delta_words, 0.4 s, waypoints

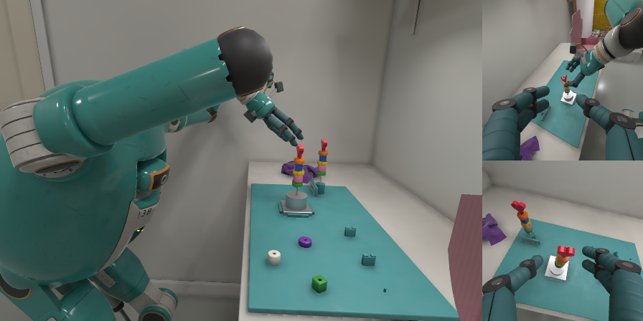R 133 138 731, 71 70 2, 19 -16 -97, 59, tips 0 -39 146, 12 38 147, -12 38 147. L 60 -1 904, 43 52 -74, -90 23 -36, 40, tips 0 29 146, 12 -28 147, -12 -28 147. Base. Camera 362, 0 27 96, 100 -2 0

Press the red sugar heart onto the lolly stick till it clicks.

R left 62 up 58 near 32 tipaway 0 open 1t500500501i500500501m500501500 L right 0 close 1t500500500i500500500m500500500
